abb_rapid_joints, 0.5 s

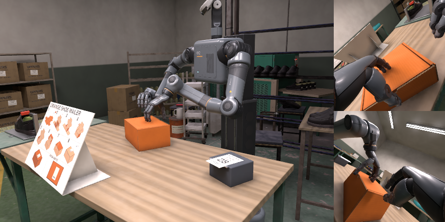R joints -12 80 -37 119 23 33 26, 436 -195 936, 41 62 -67, 40 54 74, 14, tips 17 31 124, 25 62 125, 6 63 125, -14 62 121. L joints 18 21 -60 120 -11 -92 66, 445 -15 906, 6 -1 -100, -100 2 -6, 83, tips 16 3 124, 28 -95 125, 6 -97 124, -17 -92 121. Torso joints 697. Base. Camera 984 1285 1239, -42 -89 -21, -90 43 -4
T_ROB_R: MoveAbsJ [-12.1,79.8,-36.7,118.9,22.6,32.8,25.9], vmax, fine, tool0;
T_ROB_R: g_MoveTo 14.4;
T_ROB_R: Set_thumb [16.7,31.4,123.6];
T_ROB_R: Set_index [24.9,62.1,124.9];
T_ROB_R: Set_middle [5.6,62.6,124.9];
T_ROB_R: Set_ring [-14.0,62.5,120.9];
T_ROB_L: MoveAbsJ [17.7,20.8,-60.3,120.0,-11.5,-92.1,65.8], vmax, fine, tool0;
T_ROB_L: g_MoveTo 82.9;
T_ROB_L: Set_thumb [16.4,3.4,123.6];
T_ROB_L: Set_index [28.0,-95.5,125.2];
T_ROB_L: Set_middle [5.6,-96.6,124.1];
T_ROB_L: Set_ring [-16.7,-92.4,121.0];
Set_torso [696.5];
Set_base [0.0,0.0,0.0];

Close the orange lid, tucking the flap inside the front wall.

T_ROB_R: MoveAbsJ [-11.7,79.7,-36.9,118.7,22.6,32.8,26.1], vmax, fine, tool0;
T_ROB_R: g_MoveTo 13.9;
T_ROB_R: Set_thumb [17.3,31.2,123.4];
T_ROB_R: Set_index [24.8,62.2,124.2];
T_ROB_R: Set_middle [5.6,62.5,124.9];
T_ROB_R: Set_ring [-14.4,62.4,120.9];
T_ROB_L: MoveAbsJ [18.6,20.5,-59.1,117.7,-10.0,-90.5,65.3], vmax, fine, tool0;
T_ROB_L: Set_thumb [16.6,3.4,123.6];
T_ROB_L: Set_index [27.7,-95.7,125.1];
T_ROB_L: Set_middle [5.6,-96.6,124.0];
T_ROB_L: Set_ring [-16.3,-92.6,121.0];
